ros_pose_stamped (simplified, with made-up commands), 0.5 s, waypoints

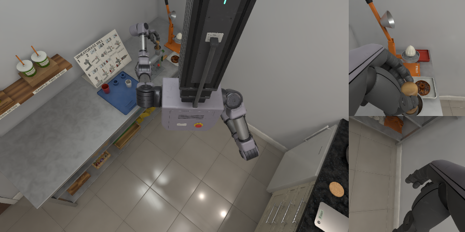R 201 -386 55, -15 -36 -92, 93 26 -25, 96, tips 15 -12 123, 26 105 124, 5 106 125, -16 106 122, -40 102 103. L 709 189 318, -16 -52 -84, -95 30 0, 21, tips 15 -28 124, 22 -64 125, 5 -65 125, -12 -43 56, -28 -40 51. Base. Camera -543 144 1475, 46 -6 -88, -1 -100 7
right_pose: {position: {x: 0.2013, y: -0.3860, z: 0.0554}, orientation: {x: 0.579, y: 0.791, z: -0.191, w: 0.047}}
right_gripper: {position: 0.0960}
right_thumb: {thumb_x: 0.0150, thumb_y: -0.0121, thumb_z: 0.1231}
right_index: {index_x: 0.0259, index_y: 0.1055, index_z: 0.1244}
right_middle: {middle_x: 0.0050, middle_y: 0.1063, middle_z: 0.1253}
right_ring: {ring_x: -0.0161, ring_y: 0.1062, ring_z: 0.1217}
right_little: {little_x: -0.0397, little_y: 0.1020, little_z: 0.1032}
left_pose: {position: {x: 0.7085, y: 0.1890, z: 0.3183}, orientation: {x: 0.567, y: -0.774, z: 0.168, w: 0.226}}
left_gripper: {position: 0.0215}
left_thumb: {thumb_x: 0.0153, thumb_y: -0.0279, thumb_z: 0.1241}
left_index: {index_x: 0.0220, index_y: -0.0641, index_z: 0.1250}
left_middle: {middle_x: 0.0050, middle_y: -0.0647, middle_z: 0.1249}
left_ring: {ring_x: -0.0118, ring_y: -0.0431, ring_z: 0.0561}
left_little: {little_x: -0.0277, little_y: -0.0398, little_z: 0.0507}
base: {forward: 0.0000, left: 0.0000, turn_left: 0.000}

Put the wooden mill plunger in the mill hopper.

right_thumb: {thumb_x: 0.0150, thumb_y: -0.0120, thumb_z: 0.1231}
right_index: {index_x: 0.0259, index_y: 0.1054, index_z: 0.1244}
right_ring: {ring_x: -0.0161, ring_y: 0.1062, ring_z: 0.1218}
left_pose: {position: {x: 0.7084, y: 0.1891, z: 0.3046}, orientation: {x: 0.567, y: -0.774, z: 0.168, w: 0.226}}
left_gripper: {position: 0.0070}
left_thumb: {thumb_x: 0.0181, thumb_y: -0.0547, thumb_z: 0.1144}
left_index: {index_x: 0.0211, index_y: -0.0507, index_z: 0.1210}
left_middle: {middle_x: 0.0050, middle_y: -0.0519, middle_z: 0.1199}
left_ring: {ring_x: -0.0117, ring_y: -0.0432, ring_z: 0.0561}
left_little: {little_x: -0.0272, little_y: -0.0389, little_z: 0.0514}
base: {forward: 0.0001, left: -0.0001, turn_left: 0.000}
